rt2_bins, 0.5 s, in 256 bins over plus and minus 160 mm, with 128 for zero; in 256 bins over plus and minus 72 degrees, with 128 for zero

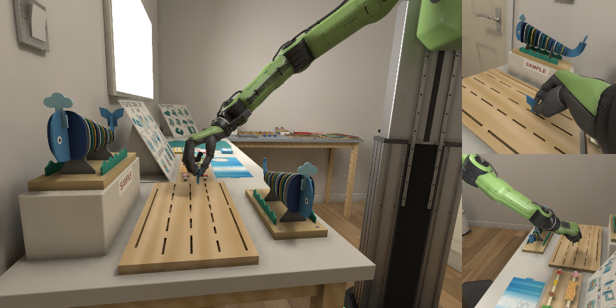R 298 -682 83, 41 7 -91, 54 -82 18, 0, tips 16 41 124, 22 55 125, 4 54 124, -10 40 66. Base. Camera 904 -457 250, -96 -22 -18, -23 97 3

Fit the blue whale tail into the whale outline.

0 99 176 155 129 130 184 255 128 128 128 128 128 128 128 128 128 128 128 128 128 128 128
